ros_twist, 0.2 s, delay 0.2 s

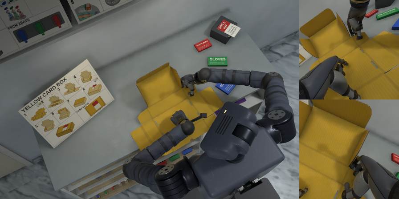R 544 -101 883, -25 28 -93, 97 9 -24, 29, tips 16 15 107, 16 77 107, 6 43 75, -10 40 66, -21 39 60. L 399 -9 869, -4 -14 -99, -100 -3 5, 67, tips 15 10 124, 15 -101 125, 6 -44 75, -10 -40 66, -21 -39 59. Base. Camera -132 300 2530, 40 -11 -91, -45 -89 -9

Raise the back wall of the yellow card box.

right_twist: {linear: {x: 0.000, y: 0.000, z: 0.000}, angular: {x: 0.00, y: 0.00, z: 0.00}}
right_gripper: {position: 0.031}
right_thumb: {thumb_x: 0.000, thumb_y: 0.000, thumb_z: 0.000}
right_index: {index_x: 0.000, index_y: 0.000, index_z: 0.000}
right_middle: {middle_x: 0.000, middle_y: 0.000, middle_z: 0.000}
right_ring: {ring_x: 0.000, ring_y: 0.000, ring_z: 0.000}
right_little: {little_x: 0.000, little_y: 0.000, little_z: 0.000}
left_twist: {linear: {x: 0.055, y: -0.007, z: 0.037}, angular: {x: -0.05, y: -0.66, z: -0.12}}
left_gripper: {position: 0.071}
left_thumb: {thumb_x: 0.000, thumb_y: 0.000, thumb_z: 0.000}
left_index: {index_x: 0.000, index_y: 0.000, index_z: 0.000}
left_middle: {middle_x: 0.000, middle_y: 0.000, middle_z: 0.000}
left_ring: {ring_x: 0.000, ring_y: 0.000, ring_z: 0.000}
left_little: {little_x: 0.000, little_y: 0.000, little_z: 0.000}
cmd_vel: {linear: {x: 0.000, y: 0.000}, angular: {z: 0.00}}
